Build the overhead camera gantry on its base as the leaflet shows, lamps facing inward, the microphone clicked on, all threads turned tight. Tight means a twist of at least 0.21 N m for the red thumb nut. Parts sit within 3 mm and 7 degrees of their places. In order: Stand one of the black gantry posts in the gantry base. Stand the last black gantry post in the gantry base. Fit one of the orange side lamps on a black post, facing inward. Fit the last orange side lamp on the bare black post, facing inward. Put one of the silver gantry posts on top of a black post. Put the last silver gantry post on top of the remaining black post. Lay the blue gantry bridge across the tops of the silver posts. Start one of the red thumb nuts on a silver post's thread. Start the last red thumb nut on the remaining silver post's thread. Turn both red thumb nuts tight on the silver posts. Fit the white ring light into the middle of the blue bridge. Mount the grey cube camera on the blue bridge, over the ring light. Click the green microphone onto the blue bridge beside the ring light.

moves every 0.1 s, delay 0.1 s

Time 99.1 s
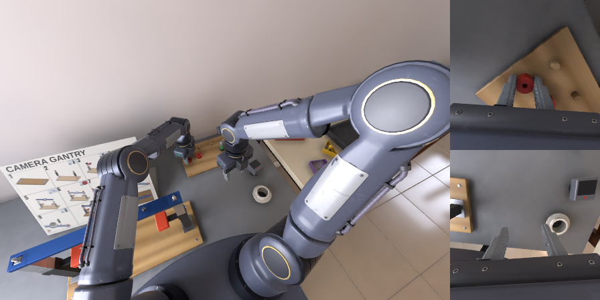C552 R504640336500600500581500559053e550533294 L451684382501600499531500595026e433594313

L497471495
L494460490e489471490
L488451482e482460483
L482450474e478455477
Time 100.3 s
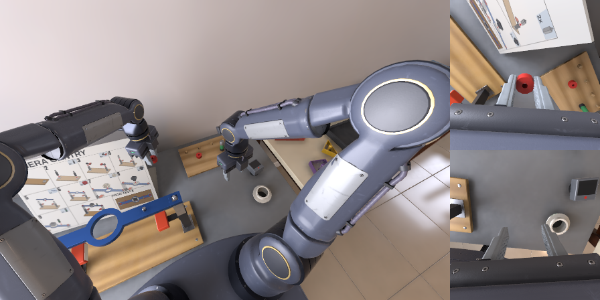C552 R504640336500600500581500559053e550533295 L427637348500600500521500598026e412549279

L468475453499470500500
L468477453499467500500
L468479452499466500500
L468480452499466500500
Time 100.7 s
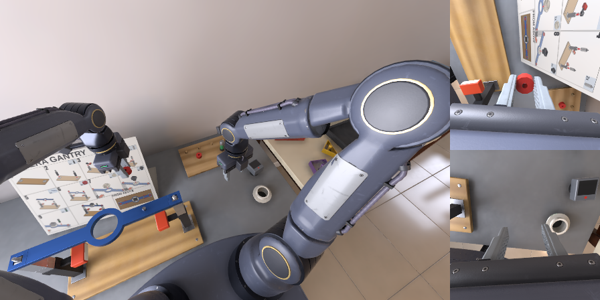C552 R504640336500600500581500559053e550533295 L413626328501600500475500597026e410538258

L467482451499466500500
L467484451499467500500
L467485451499468501500
L467487451500467501500
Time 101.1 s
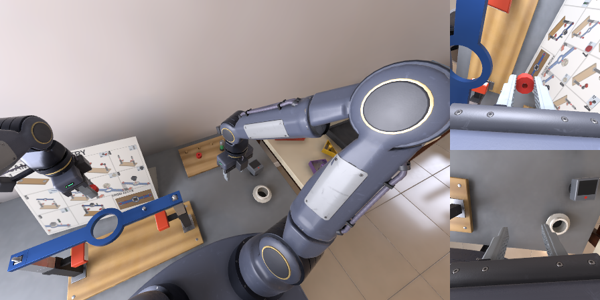C552 R504640336500600500581500559053e550533295 L399619307501600500431501573026e411534237

L467490451500467500500
L467492450499467500500
L468494451499471500500
L469497452499476501500
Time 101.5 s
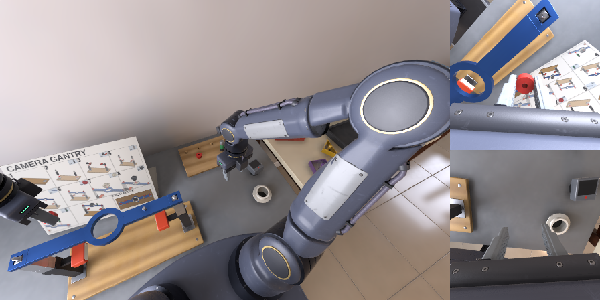C552 R504640336500600500581500559053e550533295 L384615286501600500405501531026e414533219

L473500459500485501500
L479503468500492500500
L487505480
L493505490499499501500
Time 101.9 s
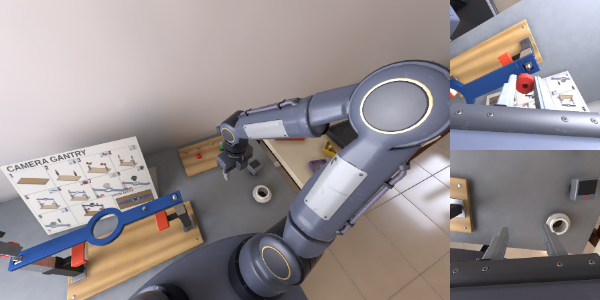C552 R504640336500600500581500559053e550533295 L373616270501600500401501511026e418534211

L498503495
L500501498500500500500
hold
hold
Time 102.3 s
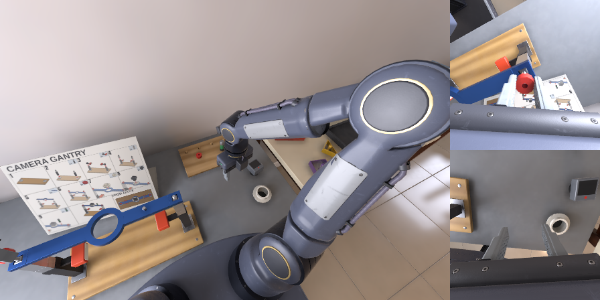C552 R504640336500600500581500559053e550533295 L372617268500600499401500511026e418533211

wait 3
L502500500
hold
hold
L501499499
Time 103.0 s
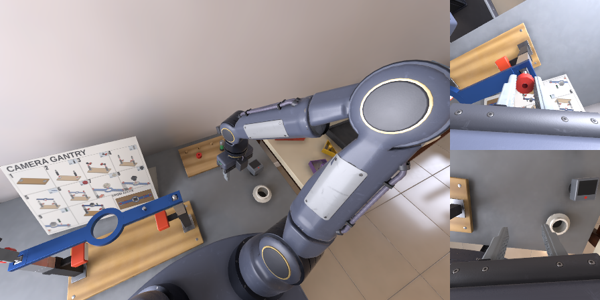C552 R504640336500600500581500559053e550533295 L372617268500600499401501511026e418533211

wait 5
L500500499
L500502498
L501504497
L501505497501500501500
L500504497
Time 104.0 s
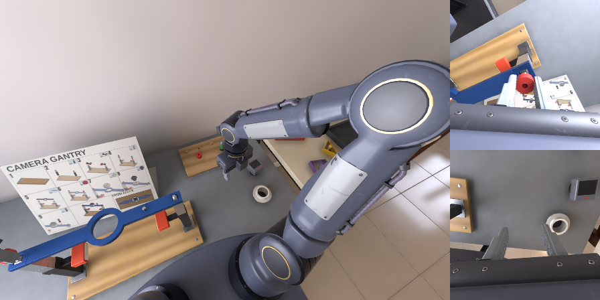C552 R504640336500600500581500559053e550533295 L372618268501600499401501511026e418533211

L501504498
L501504499
L500504499
L500504499
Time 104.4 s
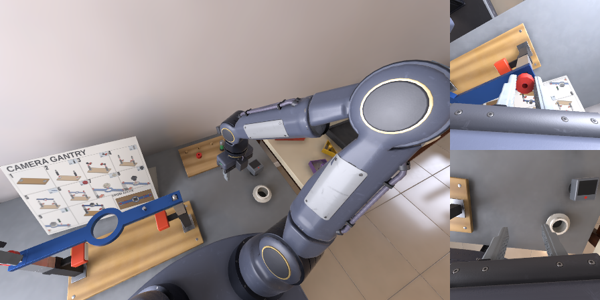C552 R504640336500600500581500559053e550533295 L372620267500600500401500511026e419533211

L501504499
L501504499
L501504499
hold
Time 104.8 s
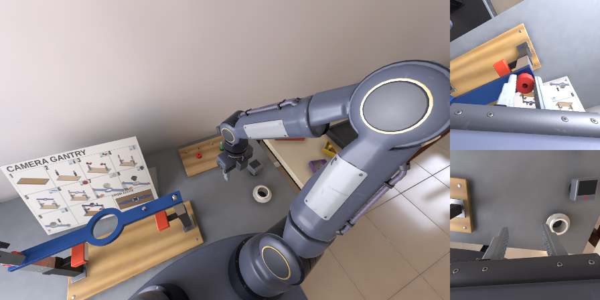C552 R504640336500600500581500559053e550533295 L372622267500600500401500511026e418533211

L500501499
hold
hold
R497503504
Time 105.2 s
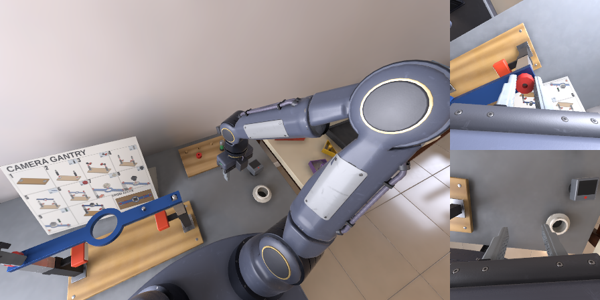C552 R504640336500600500581500559053e550533295 L372623267500600501401500511026e418533212

R492507510
R484513520
R478520528500501500500
R472526536500502500500
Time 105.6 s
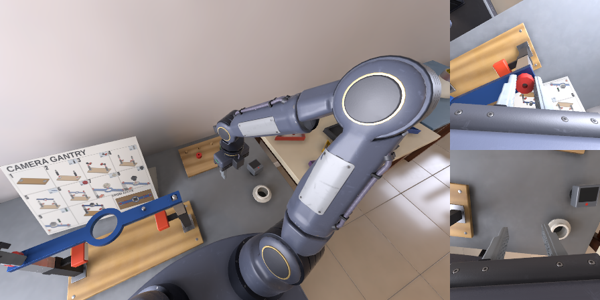C552 R500644341500600500581500559053e545534302 L372623267500600501401500511026e418533212

R469528540
R468528540500502501500
R468528541501503501500
R467529542
